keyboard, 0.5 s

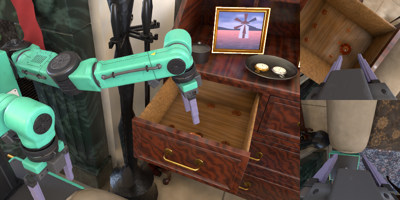R -223 541 360, 0 100 0, -42 0 -91, 80. L 126 480 577, 26 97 5, 26 -2 -96, 50. Camera 648, 0 60 80, 100 0 0

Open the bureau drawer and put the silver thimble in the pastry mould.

L> a6 r41 s12 k1 q1
